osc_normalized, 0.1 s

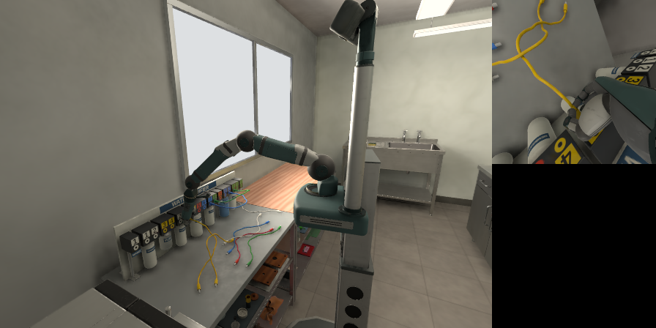R 717 50 171, 25 -57 -78, 13 82 -56, 0, tips 20 39 106, 18 59 108, 6 43 74. Base. Camera -1 1002 768, 36 -90 -25, -93 -37 -4

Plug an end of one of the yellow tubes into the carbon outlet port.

[0.013, -0.011, 0.005, 0.000, 0.000, 0.000, 1.00, 0.010, 0.037, -0.028, 0.012, -0.030, -0.031, 0.000, 0.000, 0.000, 0.000, 0.000, 0.000]
